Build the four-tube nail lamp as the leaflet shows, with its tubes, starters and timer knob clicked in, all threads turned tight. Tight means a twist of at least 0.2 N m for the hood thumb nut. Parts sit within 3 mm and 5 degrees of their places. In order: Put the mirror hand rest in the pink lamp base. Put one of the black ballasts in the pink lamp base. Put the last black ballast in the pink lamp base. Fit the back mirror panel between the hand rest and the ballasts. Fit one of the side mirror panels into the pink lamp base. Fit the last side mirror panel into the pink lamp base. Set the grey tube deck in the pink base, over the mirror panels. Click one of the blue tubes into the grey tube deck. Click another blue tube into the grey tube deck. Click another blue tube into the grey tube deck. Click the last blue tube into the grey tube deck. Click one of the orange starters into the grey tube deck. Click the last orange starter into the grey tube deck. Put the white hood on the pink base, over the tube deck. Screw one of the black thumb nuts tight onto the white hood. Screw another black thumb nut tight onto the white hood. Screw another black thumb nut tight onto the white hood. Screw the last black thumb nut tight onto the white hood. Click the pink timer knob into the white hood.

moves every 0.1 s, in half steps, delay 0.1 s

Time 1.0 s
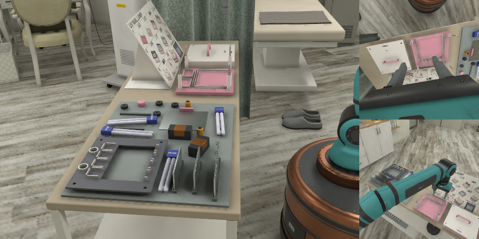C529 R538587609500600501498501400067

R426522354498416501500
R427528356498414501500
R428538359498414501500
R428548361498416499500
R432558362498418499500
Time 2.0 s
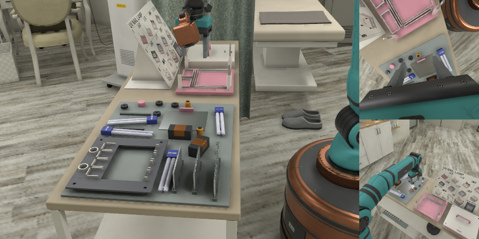C529 R506610547500600501594500467067

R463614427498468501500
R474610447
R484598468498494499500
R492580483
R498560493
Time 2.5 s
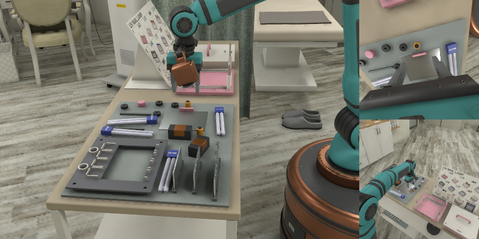C529 R499635534500600500599500485067

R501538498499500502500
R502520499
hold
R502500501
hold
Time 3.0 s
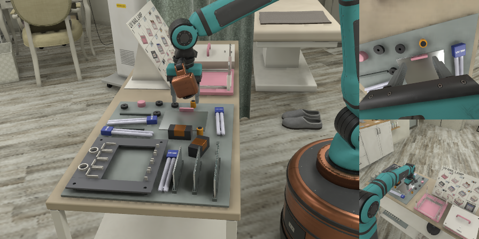C529 R499642533500600500599500485067

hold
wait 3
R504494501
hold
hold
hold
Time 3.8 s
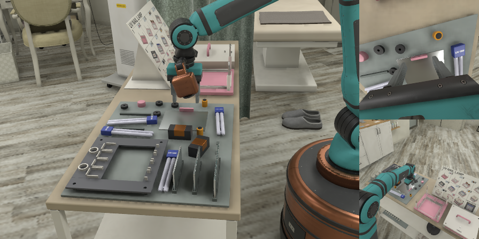C529 R499642533500600500599500485067

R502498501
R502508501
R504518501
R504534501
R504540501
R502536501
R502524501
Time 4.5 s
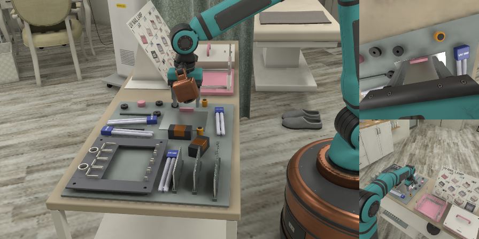C529 R499647533500600500599500485067

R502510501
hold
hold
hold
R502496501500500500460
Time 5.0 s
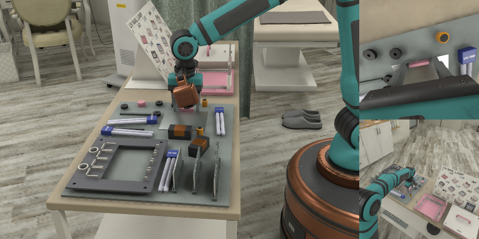C529 R499651533500600500599500485067

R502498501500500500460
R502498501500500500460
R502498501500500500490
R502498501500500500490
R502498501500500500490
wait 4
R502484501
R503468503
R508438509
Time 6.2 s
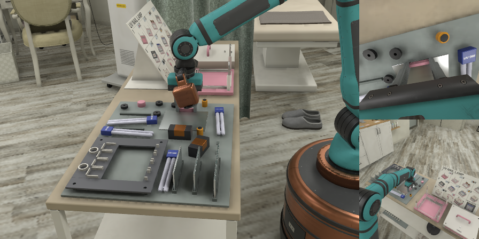C529 R499651533500600500599500485049

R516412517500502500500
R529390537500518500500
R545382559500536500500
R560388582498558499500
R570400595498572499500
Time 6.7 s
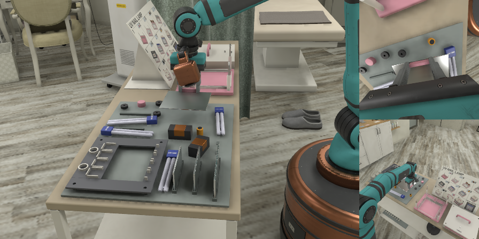C529 R503632539500600500597500476049

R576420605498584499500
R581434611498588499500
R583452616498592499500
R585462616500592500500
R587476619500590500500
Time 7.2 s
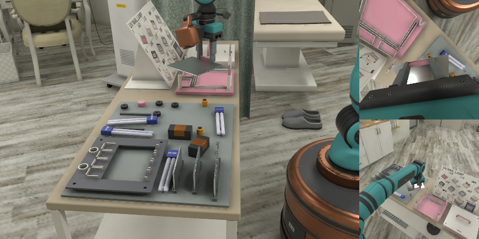C529 R520614562499600497564498423049

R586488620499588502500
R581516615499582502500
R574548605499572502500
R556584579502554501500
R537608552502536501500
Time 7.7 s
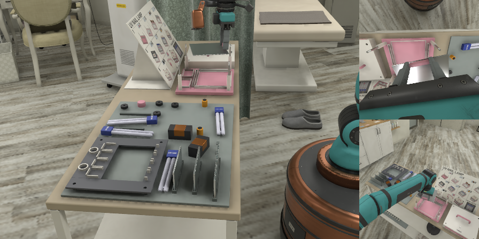C529 R538614588497600497502497400049

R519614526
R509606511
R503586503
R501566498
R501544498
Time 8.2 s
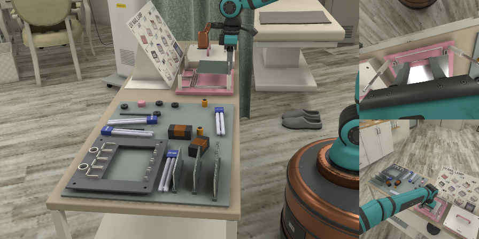C529 R543638595496600498487497401049

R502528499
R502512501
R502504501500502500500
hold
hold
